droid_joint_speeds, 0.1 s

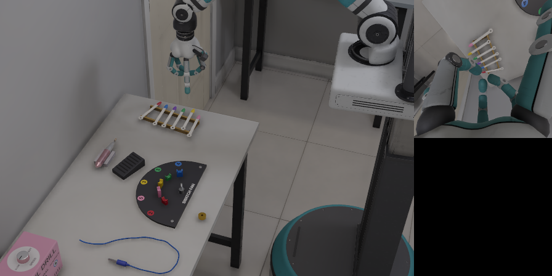R joints -3 44 89 0 48 3, 658 29 1041, 0 0 -100, 100 -1 0, 18, tips 0 -17 133, 113 -37 129, 10 14 133, -10 13 133, -113 -37 129. Torso joints 841. Base. Camera 158 1764 2300, 18 -74 -65, -97 -24 0

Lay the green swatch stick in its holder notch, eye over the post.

[0.00, 0.03, -0.04, 0.00, 0.02, 0.00, 0.89, 0.000, 0.000, 0.000, 0.000, 0.000, 0.000, 0.000, 0.000, 0.000, 0.000, 0.000, 0.000, 0.000, 0.000, 0.000, 0.000, 0.034, 0.000, 0.00]
